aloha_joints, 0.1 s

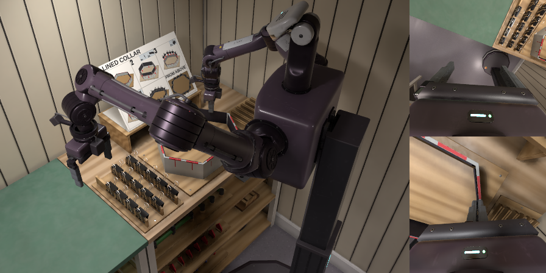R joints 85 50 -115 68 -61 7 -85, 530 -400 107, 0 0 -100, 26 -97 0, 2. L joints -20 139 19 94 -77 44 116, 471 394 467, 0 0 -100, 0 -100 0, 110. Torso joints 881. Base. Camera -194 960 1313, 36 -65 -67, -87 -49 0
[-0.348, 2.425, 0.338, 1.633, -1.342, 0.776, 2.031, 1.00, 1.478, 0.874, -2.012, 1.186, -1.066, 0.129, -1.476, 0.02, 0.881, 0.000, 0.000, 0.000]

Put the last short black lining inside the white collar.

[-0.348, 2.425, 0.338, 1.633, -1.342, 0.776, 2.031, 1.00, 1.478, 0.873, -2.011, 1.185, -1.067, 0.129, -1.476, 0.20, 0.881, 0.000, 0.000, 0.000]
